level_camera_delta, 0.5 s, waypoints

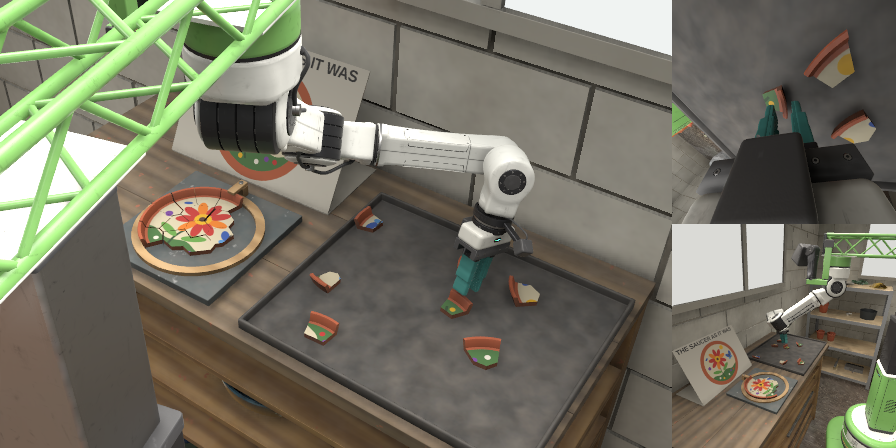R 242 1065 1136, -23 96 -19, 74 30 60, 23. Base. Camera 1970, 0 63 77, 100 -1 0

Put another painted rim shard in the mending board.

R494520497 B500500500
